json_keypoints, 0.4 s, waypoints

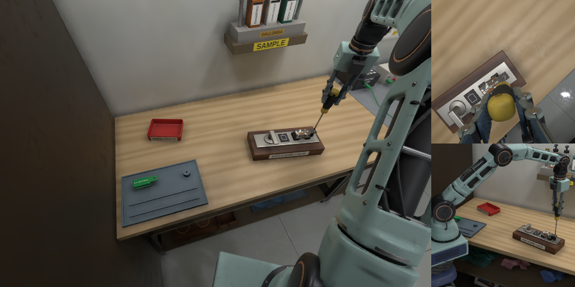R 653 -124 265, 5 1 -100, -4 -100 -1, 31. Base. Head 12 51. Camera -7 151 735, 62 13 -78, 21 -98 0
{"arm": {"points": [646.7, -124.2, 384.8, 654.0, -98.0, 265.2, 652.1, -149.0, 264.8]}, "base": [0.0, 0.0, 0.000], "head": [0.210, 0.891]}

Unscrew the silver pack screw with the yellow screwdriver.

{"arm": {"points": [651.8, -132.8, 381.9, 647.3, -120.9, 262.1, 662.6, -134.0, 262.0]}, "base": [-0.2, -0.1, 0.000], "head": [0.208, 0.890]}
